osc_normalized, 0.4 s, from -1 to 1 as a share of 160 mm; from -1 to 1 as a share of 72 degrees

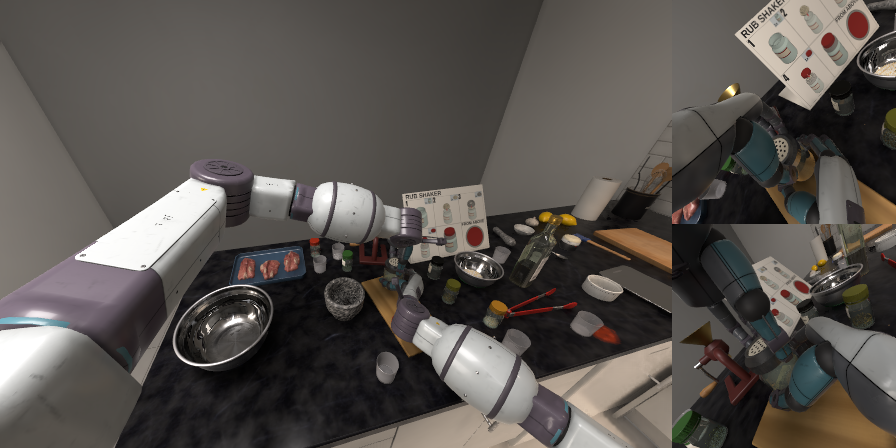R 786 60 955, 62 65 -45, 73 -69 1, 65, tips 22 16 153, 30 100 154, 6 102 155. L 787 51 1024, 0 0 -100, -97 -23 0, 61, tips 22 -17 153, 30 -98 154, 6 -101 155. Base. Camera 136 33 1555, 80 31 -51, 37 -93 0

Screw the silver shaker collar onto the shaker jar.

[0.000, 0.000, 0.000, 0.000, 0.000, 0.000, 0.16, 0.000, 0.000, 0.000, 0.000, 0.000, 0.000, 0.000, 0.000, 0.000, -0.005, -0.003, 0.001, 0.000, 0.001, -0.147, 0.21, 0.000, 0.000, 0.000, 0.000, 0.000, 0.000, 0.000, 0.000, 0.000, 0.000, 0.000, 0.000]
